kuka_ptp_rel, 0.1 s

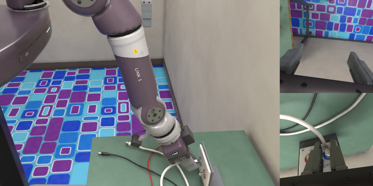R joints 6 57 35 73 -31 -17 23, 562 -209 861, 50 10 -86, -7 99 7, 19. L joints -3 19 19 99 0 43 2, 447 172 1119, 0 0 -100, 0 100 0, 94. Torso joints 839. Base. Camera 450 -712 1410, -3 83 -55, 100 2 -1

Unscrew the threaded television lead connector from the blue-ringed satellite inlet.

R: PTP_REL {A1 2.17, A2 2.81, A3 -4.11, A4 1.46, A5 -9.34, A6 -3.70, A7 9.20}
L: PTP_REL {A1 0.03, A2 -0.08, A3 0.02, A4 0.09, A5 0.02, A6 -0.05, A7 -0.05}
